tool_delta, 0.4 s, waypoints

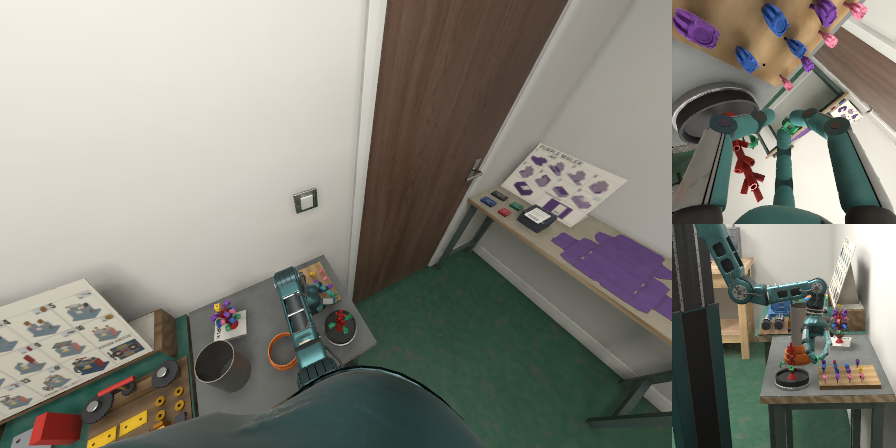R -22 784 369, 63 68 36, 47 -71 52, 19, tips 0 -21 153, 14 8 153, -14 8 152. Base. Head 20 47. Camera 880, 0 73 68, 100 0 0

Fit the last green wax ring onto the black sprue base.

R490499497514471557485t500501499i496498498m503499498 B500500500 E501501
